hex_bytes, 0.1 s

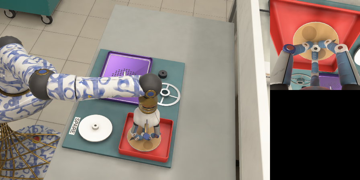R 98 1025 773, 2 100 1, -84 1 54, 17, tips 0 -15 146, 15 8 146, -16 9 146. Base. Camera 1057, 4 72 69, 100 -6 0

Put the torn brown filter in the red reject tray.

7F98037EC800800800FA68007798538B985F86F74987187F800800800
